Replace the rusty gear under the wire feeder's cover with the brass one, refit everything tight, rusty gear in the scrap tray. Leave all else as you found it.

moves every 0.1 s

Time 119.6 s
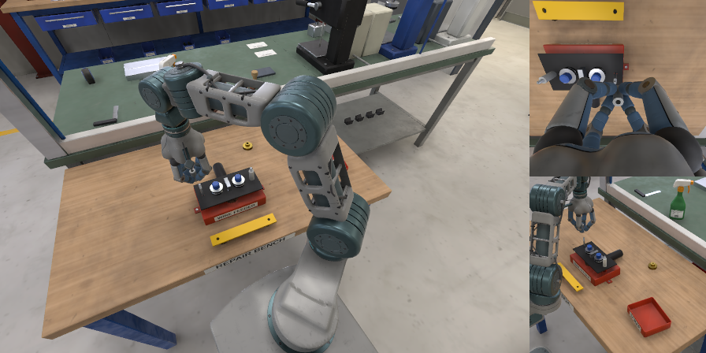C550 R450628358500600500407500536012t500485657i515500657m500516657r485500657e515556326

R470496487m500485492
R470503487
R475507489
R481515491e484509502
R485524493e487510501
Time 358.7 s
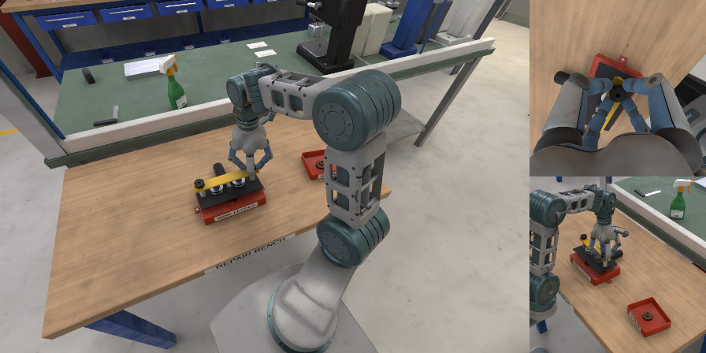C550 R491639376500600500507500400030t500476657i524500657m500524657r477500658e535552324

Rt500504500i496500500m500496500r501500500
Rt500504500i501500500m500495500
R500500500500502500500t500506497i490500495m500490495r512500494
R500500500500508500500t500516491i473500485m500474485r529500484
R500500500500517500500t500521488i466500480m500467479r535500478
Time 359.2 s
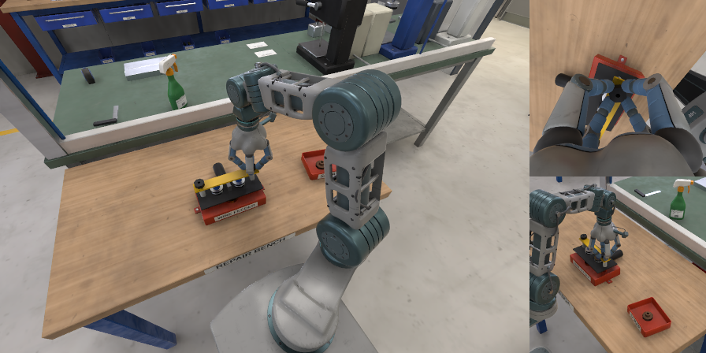C550 R491639376500600500503500400024t500478657i522500657m500522657r479500657e535552324

R500500500500533500500i468500481
R500499500500547500500m500469480r533500479e501502500
R500499500500554500500t500522487i465500477m500465476r537500475
R500499500500555500500t500525485i462500473m500461472r540500471
R500499500500555500500t500528482i458500469m500458468r543500467
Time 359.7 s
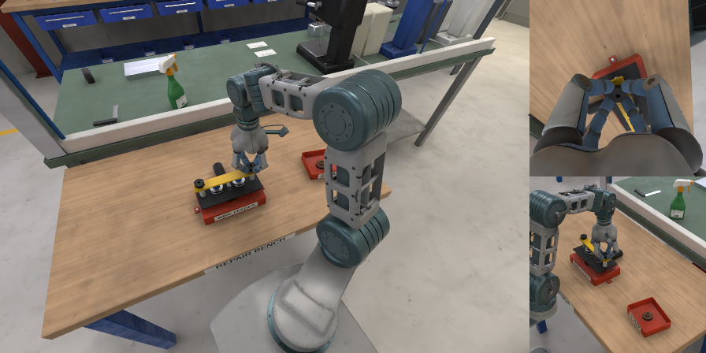C550 R491639376500600500422500437023t500479656i521500656m500521657r480500657e535552324

R500499500500555500500
R500499500500556500500
R500499500500556500500t500527483
R500499500500555500500
R500499500500555500500e501502501
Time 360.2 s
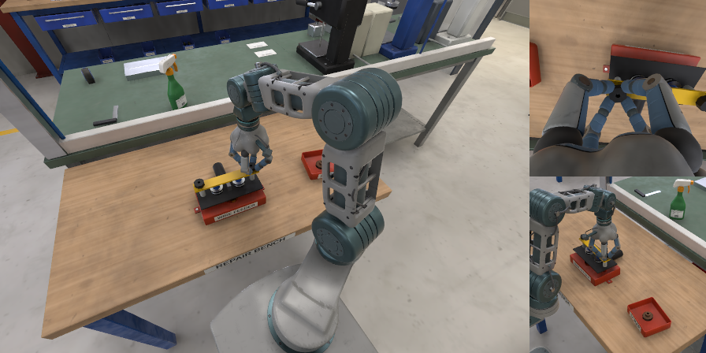C550 R491639376500600500406500533022t500479656i521500656m500521657r480500657e535552323

R500499500499556500500t500523487i464500476m500464475r538500474
R500499500500556500500t500522487i465500477m500465476r536500475
R499499500500556500500t500524485i462500473m500461472r540500471
R499499500500556500500t500527483i458500469m500458468r543500467
R500499500500556500500
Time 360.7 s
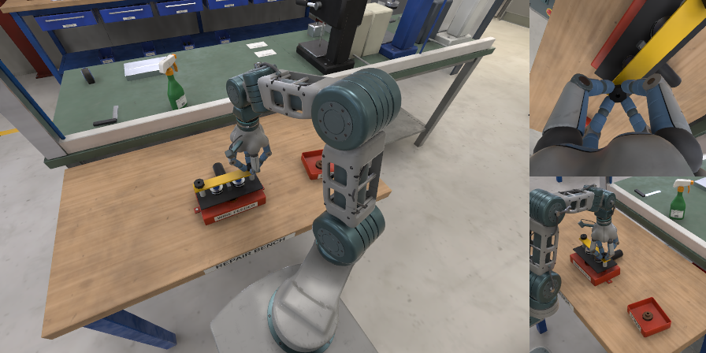C550 R491639376500600500477500597023t500479656i521500656m500521657r480500657e535552323

R499499500500557500500
R500499500500558500500
R500499500500558501500
R500499500500558501500
R499500500500559500500
